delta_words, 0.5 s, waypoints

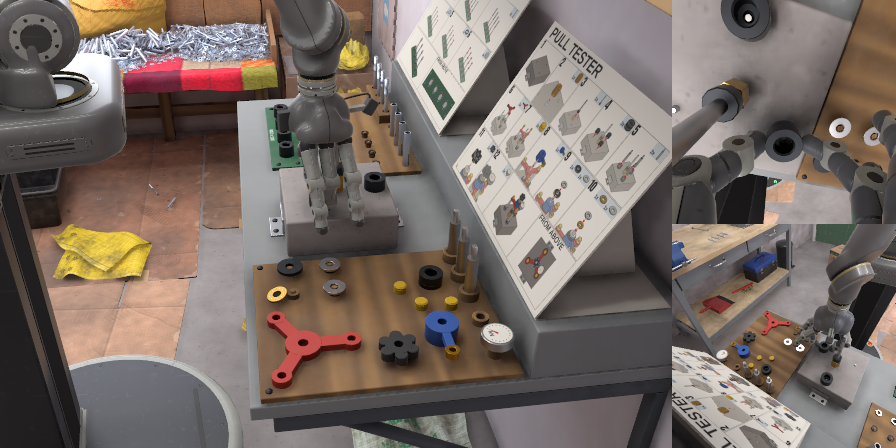R -29 622 1046, 1 100 -4, 34 -4 -94, 33, tips 0 -29 175, 30 95 176, 0 27 178, -30 97 176. Camera 716, 0 55 84, 100 0 0

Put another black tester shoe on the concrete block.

R down 10 near 1 tipaway 0 close 14t500509498i500500500m500487496r500500500
